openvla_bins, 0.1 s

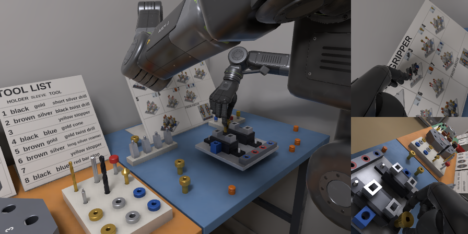R 174 14 878, 4 94 35, -64 29 -71, 9, tips 8 29 124, 22 63 125, 6 45 70, -10 42 62, -22 40 56. L -55 -164 926, 4 93 35, 4 35 -93, 96, tips 15 12 123, 21 -106 124, 4 -106 125, -13 -107 122, -28 -104 102. Base. Camera 425, -4 -93 -36

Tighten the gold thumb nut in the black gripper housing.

128 128 128 128 128 128 0 128 128 128 127 128 128 128 128 128 128 128 128 128 128 128 128 128 128 128 128 128 255 128 128 128 128 128 128 128 128 128 128 128 128 128 128 128 128 128 128
